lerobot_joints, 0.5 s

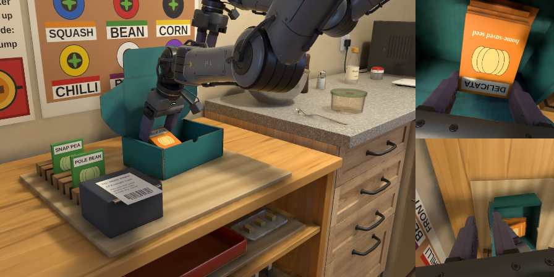R joints 45 -10 11 63 -37 -101 -56, 668 -141 274, 14 14 -98, -99 0 -14, 26. L joints 29 -3 -25 60 1 -66 23, 642 78 90, 40 0 -92, 1 100 0, 74. Torso joints 778. Base. Camera -111 760 406, 61 -73 -31, -76 -65 1
{"right_j1.pos": 45.1, "right_j2.pos": -10.3, "right_j3.pos": 11.2, "right_j4.pos": 63.3, "right_j5.pos": -37.1, "right_j6.pos": -101.4, "right_j7.pos": -56.4, "right_grip.pos": 28, "left_j1.pos": 28.6, "left_j2.pos": -3.3, "left_j3.pos": -24.9, "left_j4.pos": 60.0, "left_j5.pos": 1.5, "left_j6.pos": -66.1, "left_j7.pos": 23.1, "left_grip.pos": 79, "t1.pos": 777.9, "forward.pos": 0.0, "left.pos": 0.0, "turn_left.pos": 0.0}

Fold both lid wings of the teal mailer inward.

{"right_j1.pos": 45.1, "right_j2.pos": -10.3, "right_j3.pos": 11.2, "right_j4.pos": 63.3, "right_j5.pos": -37.1, "right_j6.pos": -101.4, "right_j7.pos": -56.4, "right_grip.pos": 28, "left_j1.pos": 30.2, "left_j2.pos": -3.8, "left_j3.pos": -26.2, "left_j4.pos": 52.9, "left_j5.pos": 2.6, "left_j6.pos": -58.4, "left_j7.pos": 23.6, "left_grip.pos": 91, "t1.pos": 777.9, "forward.pos": -0.1, "left.pos": -0.1, "turn_left.pos": 0.0}
